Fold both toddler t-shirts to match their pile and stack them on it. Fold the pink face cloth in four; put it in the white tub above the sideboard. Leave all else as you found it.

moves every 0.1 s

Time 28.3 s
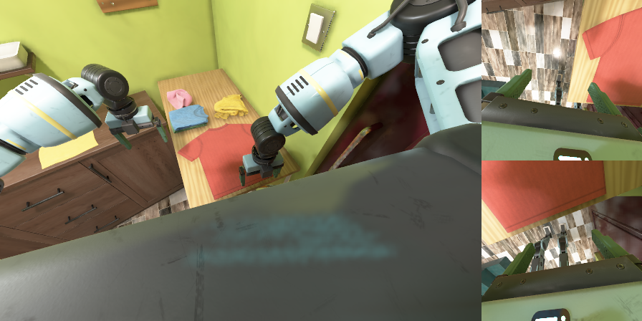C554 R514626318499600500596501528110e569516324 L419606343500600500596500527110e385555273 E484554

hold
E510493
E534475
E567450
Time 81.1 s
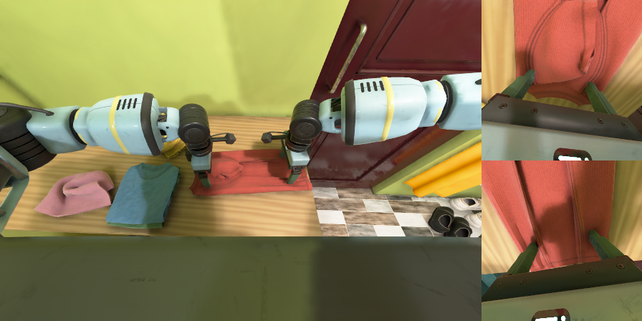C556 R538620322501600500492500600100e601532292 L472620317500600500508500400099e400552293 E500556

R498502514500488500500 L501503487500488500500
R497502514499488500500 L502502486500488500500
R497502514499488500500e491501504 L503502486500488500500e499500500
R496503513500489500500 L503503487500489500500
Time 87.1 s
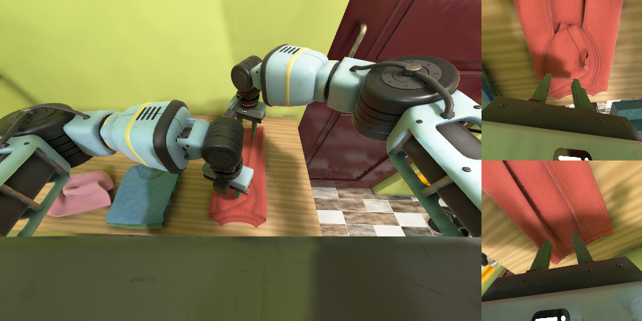C556 R504611354500600501410500543040e559539301 L491610295500600500590500457040e415555298 E500556

R511497501500517500500 L483496525500517500500
R513498501500518500500 L482496528500518500500
R513498501500518500500e510494500 L483497530500518500500
R513499501500519500500 L484498532500519500500e490490498
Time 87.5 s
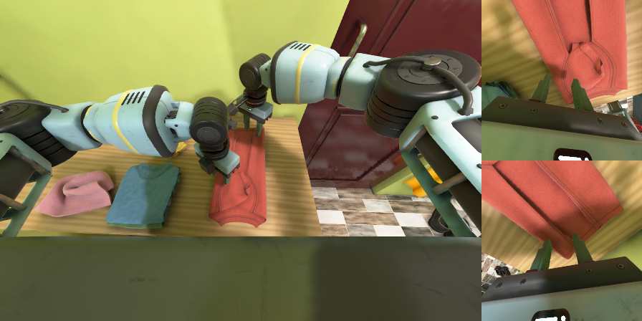C556 R510610354500600501425500566040e563538301 L484609308500600500575500434040e408552296 E500556

R511498502500519500500 L486498533500519500500
R510499502500519500500 L490498533500519500500
R508499502500519500500 L494500532500519500500
R506500503500517500500 L498500533500517500500
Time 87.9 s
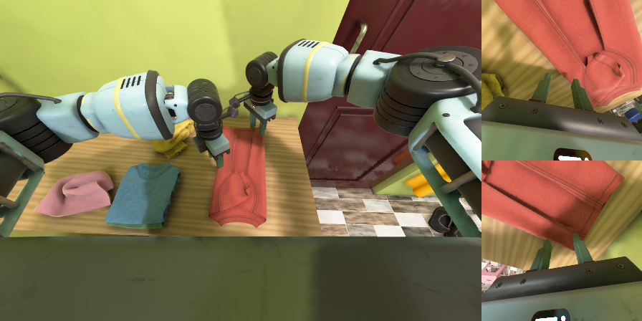C556 R514609355500600500446500584040e567536301 L480608322500600499554499416040e407550296 E500556

R505500505500515500500 L501500535500515500500
R505501506500514500500 L502501538501515500500
R505502508500514500500 L502502541501515500500
R504502509500514500500e494501500 L502503542500514500500
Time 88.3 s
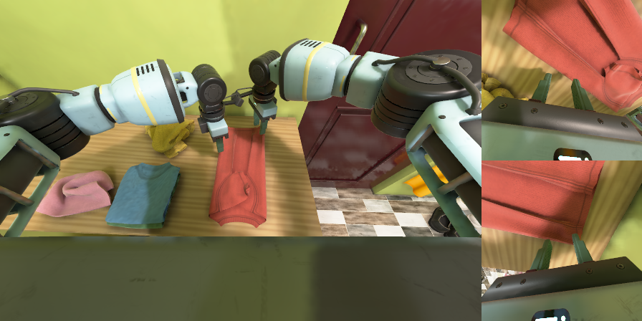C556 R516610358500600500466500594040e566538301 L481608339500600499534499406040e414550298 E500556

R504502510500514500500e492501500 L503503542500514500500
R503501510500513500500 L503503540501514500500
R503502509500513500500 L503504537501513500500
R502503509500513500500 L503505534501513500500
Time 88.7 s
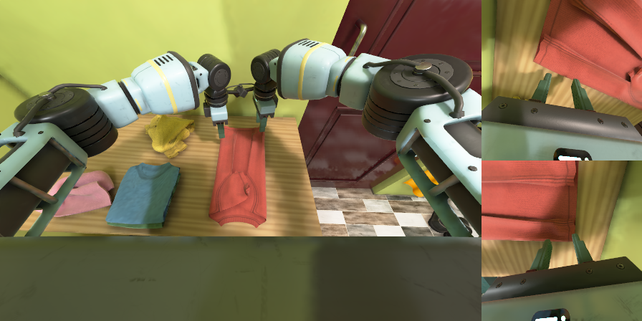C556 R517611362500600500486500599040e563539302 L482610356500600499515499401040e426550301 E500556

R502503509500513499500 L503504529501513500500
R502503508501512499500 L502504523501512500500
R501503506501511500500 L502504518501511500500
R501505505500507500500 L502506513500507500500
